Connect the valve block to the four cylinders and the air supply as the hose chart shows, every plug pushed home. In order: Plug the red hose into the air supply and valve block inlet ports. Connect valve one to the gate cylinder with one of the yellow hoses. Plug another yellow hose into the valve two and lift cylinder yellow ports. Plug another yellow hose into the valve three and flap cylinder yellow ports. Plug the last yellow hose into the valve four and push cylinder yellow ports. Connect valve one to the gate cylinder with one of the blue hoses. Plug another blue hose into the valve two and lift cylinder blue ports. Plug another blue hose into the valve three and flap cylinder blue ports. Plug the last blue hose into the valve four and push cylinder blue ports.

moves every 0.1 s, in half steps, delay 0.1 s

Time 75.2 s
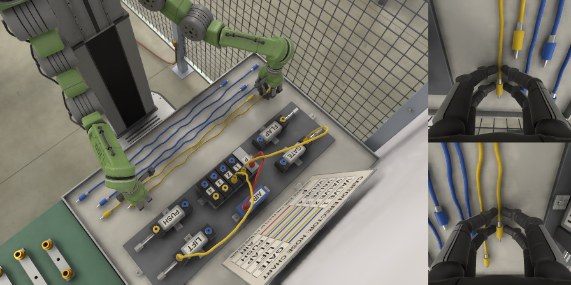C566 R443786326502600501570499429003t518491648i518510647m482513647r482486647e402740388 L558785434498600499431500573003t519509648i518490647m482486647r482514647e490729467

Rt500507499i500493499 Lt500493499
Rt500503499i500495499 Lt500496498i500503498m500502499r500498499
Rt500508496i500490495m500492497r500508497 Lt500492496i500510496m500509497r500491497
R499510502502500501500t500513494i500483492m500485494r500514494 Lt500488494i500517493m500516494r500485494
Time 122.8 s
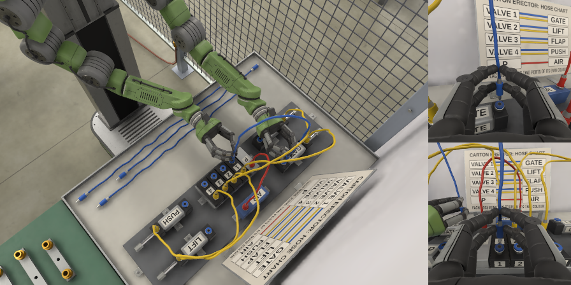C566 R520758357567497426426500433000t518493647i518509648m482512647r482488646e407733420 L566758357547496412412499453001t518506647i518489648m482488646r482512646e482737462

R498516503 L494516501
R499516504 L493516502
R498510503 L494506501
hold
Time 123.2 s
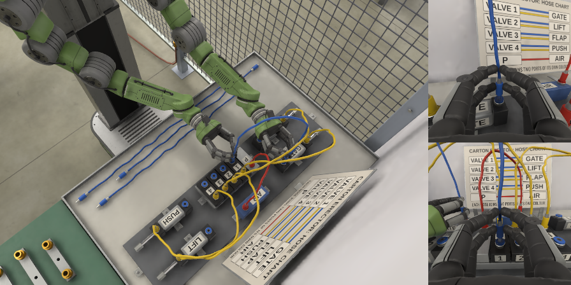C566 R520761357567497426426500433000t518493647i518509648m482513647r482488646e408734420 L566761357547496412412499453001t518506647i518489648m482488646r482512646e483737462

hold
hold
R497510500t500518491i500475487m500478490r500521490 L497510500502500501500t500483491i500525487m500520490r500481491
R497518500502500501500t500527484i500463476m500466480r500533480 L497518500t500475485i500537477m500532481r500469482
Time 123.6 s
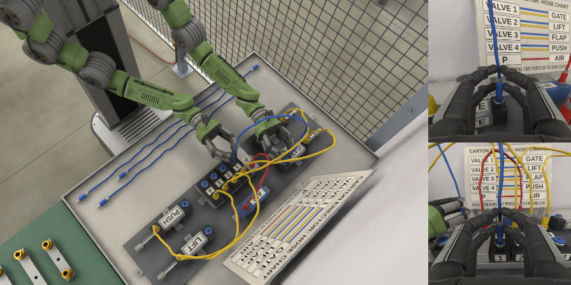C566 R520761357567496426426500433000t518493647i518509648m482512647r482488646e408734420 L566761357547496412412500453001t518506647i518489648m482488646r482512646e483737461

R497526500503500502500t500532479i500457468m500459472r500539473 L497528500503500502500t500470480i500544469m500539474r500462475
R497532500505500504500r500539473 L496536502506500505500
R497534500505500506500i500457468 L497536500506500505500t500470480i500543469m500539474r500462475
R496538499 L496542502506500505500
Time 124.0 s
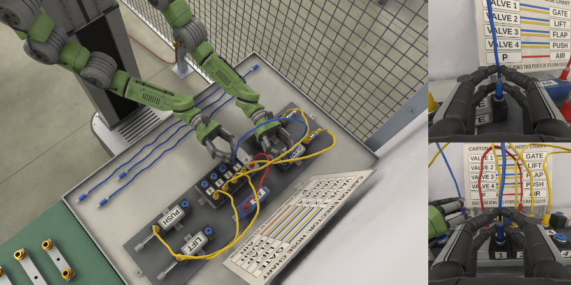C566 R520763357567498426426501433000t518494647i518508647m482512646r482489646e410734419 L566763357547497412412500453000t518506647i518490648m482488646r482511645e485735460

R496540499 L496544502506500505500
R498536499504500505500 L499540502
L499540502r500463475
R497536498
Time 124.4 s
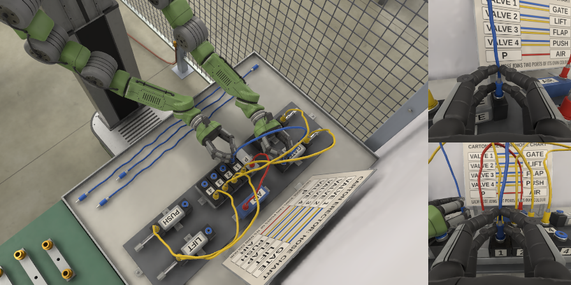C566 R520764357567498426426500433000t518494647i518508647m482512646r482489646e411734419 L566764357547497412412501453000t518505647i518490648m482488646r482511645e486734459

hold
hold
hold
R497514498503500502500 L499514502504500505500
R497494498502500501500 L499494502502500504500
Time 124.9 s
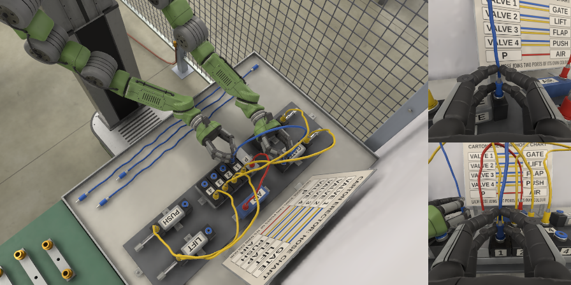C566 R520764357567498426426500433000t518494647i518508647m482512646r482489646e410735419 L566764357547497412412500453000t518505647i518490648m482488646r482511645e485735460

R498490499 L499490502
L498490503500500500500
hold
L496492502
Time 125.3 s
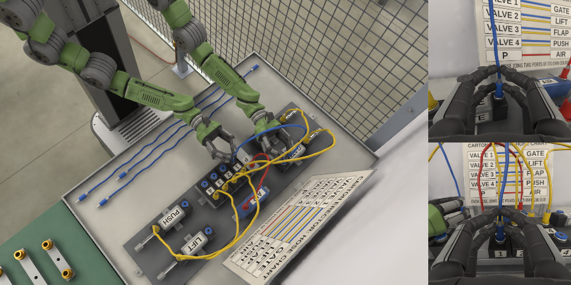C566 R521764357567499426426500433000t518494647i518508647m482512646r482489646e409735420 L566764357547499411411499453000t518506647i518490648m482488646r482511645e483737461

hold
hold
R496494499i500458469m500460473r500538474 L496494502
R496498502t500522487i500468479m500469482r500530483 L496496502t500479487i500533479m500530483r500472484
